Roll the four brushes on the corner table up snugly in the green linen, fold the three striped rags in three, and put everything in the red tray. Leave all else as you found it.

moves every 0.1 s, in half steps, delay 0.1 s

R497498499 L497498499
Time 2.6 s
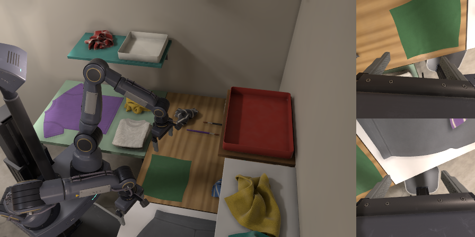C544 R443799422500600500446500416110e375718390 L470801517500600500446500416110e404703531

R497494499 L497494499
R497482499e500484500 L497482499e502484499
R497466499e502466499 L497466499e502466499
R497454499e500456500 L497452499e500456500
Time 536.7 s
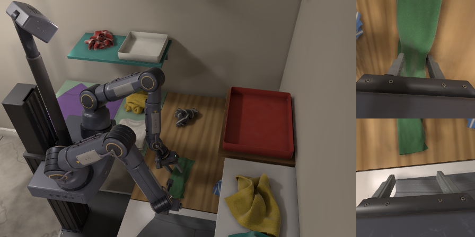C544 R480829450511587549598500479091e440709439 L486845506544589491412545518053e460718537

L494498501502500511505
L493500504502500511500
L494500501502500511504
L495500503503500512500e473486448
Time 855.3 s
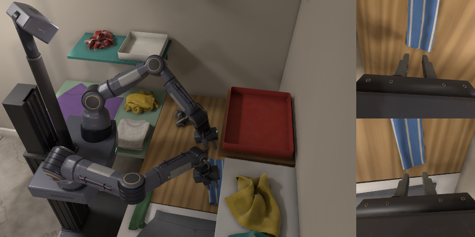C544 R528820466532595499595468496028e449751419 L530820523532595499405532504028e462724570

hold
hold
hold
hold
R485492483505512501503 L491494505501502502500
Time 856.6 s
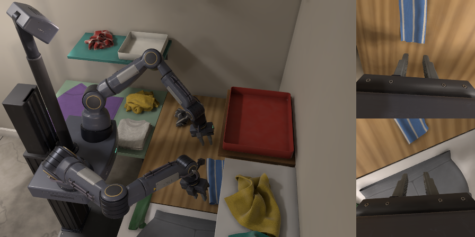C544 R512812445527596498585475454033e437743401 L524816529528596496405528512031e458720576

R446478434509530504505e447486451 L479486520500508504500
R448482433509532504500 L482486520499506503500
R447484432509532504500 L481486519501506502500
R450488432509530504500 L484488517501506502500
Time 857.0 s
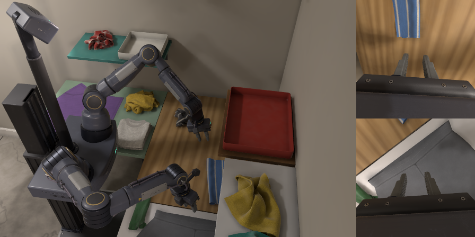C544 R501808431524597499573481434038e424738390 L520813533525597496405526517031e455717581

R453492435508530502504e444490466 L486490516499506503500
R452496433507534503500e446492469 L487490517499504503500
R452500429505536504503e446492472 L489490516
R453502426505536504500 L490490515
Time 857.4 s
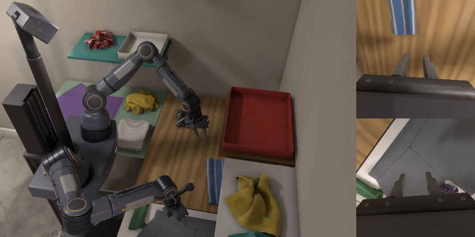C544 R491807417522598499555487418045e412734382 L518811537524597495405524520031e452715584

R454504425505534504500 L490492515501500502500
R452506421505534504500 L492492517
R453506423505534504505e450496483 L490492515
R451508420505536504500e450500483 L490492515
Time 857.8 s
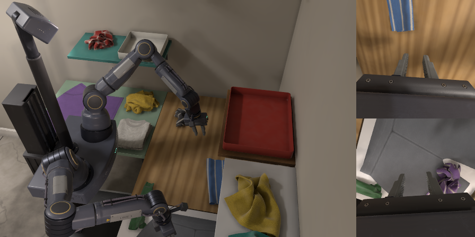C544 R481808400519598498532492406050e400731378 L516810540523597495405523520031e450713586

R452508421505536504500e455500488 L492492514501500502500
R453508419502536503500e456500489 L493494516
R456508424502534503505 L493494516
R457508425505534504500 L493494516498500501500
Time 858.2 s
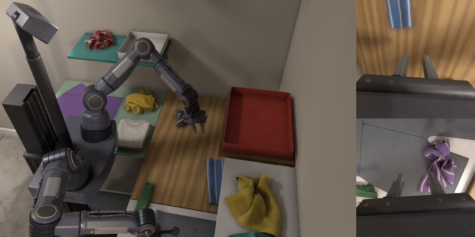C544 R472810383515599496507495400055e389731374 L515808543522597496405523520031e448712588

R458508427505536504500 L492494514
R461508432505536504500e475506494 L494494513501500502500
R464506437505534504505e482510494 L493494511501500502500
R467506445505534504500e486506497 L495494510
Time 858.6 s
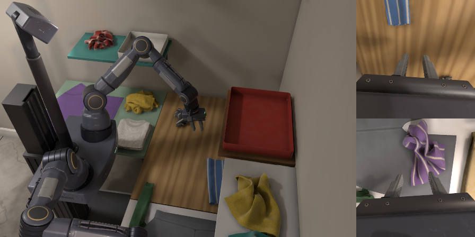C544 R463812367511599497481499402060e382731373 L514807546521598496404522520031e447711589

R471506452502532503500e489504497 L495496510
R482502471501520502500 L497496507
R492500491500508500500
hold
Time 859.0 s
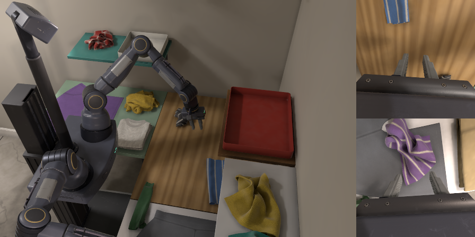C544 R459814359509600497463501407060e380732373 L513807547521598496404521520031e446710590

hold
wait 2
R499496503
R500496504
hold
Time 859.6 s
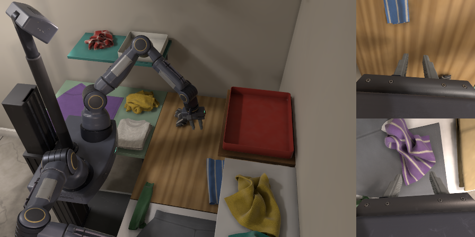C544 R459813359509600497463500407060e379732373 L513807547521598496404521520031e446710590

hold
hold
R488508512501500502497
R476520522502498503496
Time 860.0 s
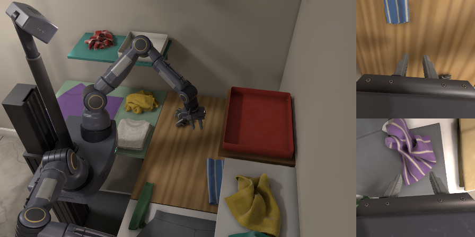C544 R459813359509600497463500407060e380732373 L513807547521598496404521520031e446710590

R472524527500498504500
R472524527500498504496
R473522528
R472522527502498503497e489508497
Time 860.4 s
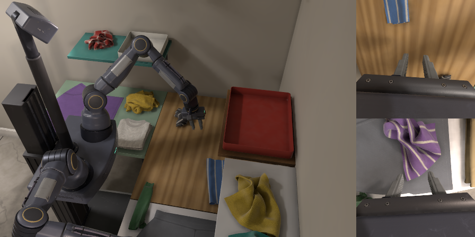C544 R453819365505600498464500407053e378732373 L513807547521598496404521520031e446710590

R472522527
R472524527502498503500
R472524527502498503500
R474524527502500503496
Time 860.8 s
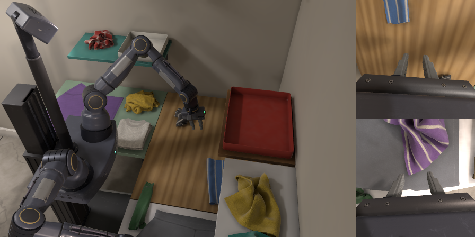C544 R448824370503600499465500406050e375732372 L513807547521598496404521520031e446711590

R473524528502500503500
R473520526502498503500
R482512516
hold
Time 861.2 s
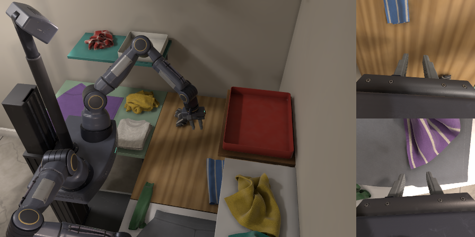C544 R442829375501600500466501406046e373733372 L513807547521598496404521520031e446711590

hold
hold
R502504503489498505496e519500500
R504510507476496507500
R507512512472496508500
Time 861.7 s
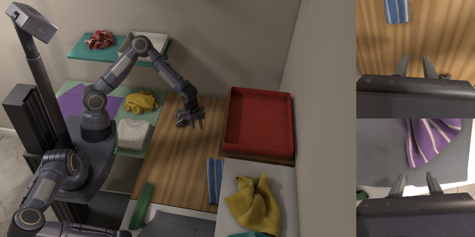C544 R443830376499600495467495406046e374733372 L513807547521598496404521520031e446711590

R507512512473496509496
R506514510473496509500
R508516509472496508496
R506516510472494508500e555520506
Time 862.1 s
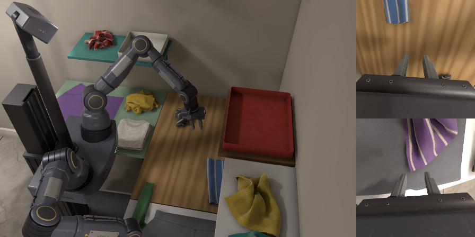C544 R444834378492596475471474408034e386731374 L513807547521598496404521520031e446711590

R506516510475494508496
R504516507475496508500
R503516505475496508496
R502518503480498505500
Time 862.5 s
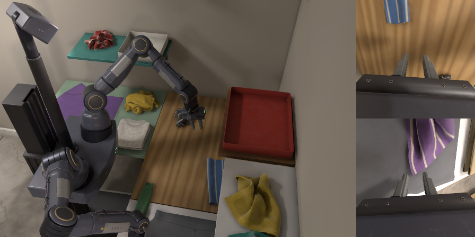C544 R446838379488589456476455414026e398735376 L513807547521598496404521520031e446711590

R500520500488500503500
R496522498492500502500
R496520498494500501500
R498516497494500501500
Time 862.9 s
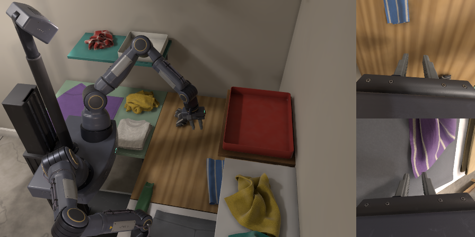C544 R446842379486584448478446419026e405740377 L513807547521598496404521520031e446711590

R498512497492500502497
R499506494
R498502492
R494500490
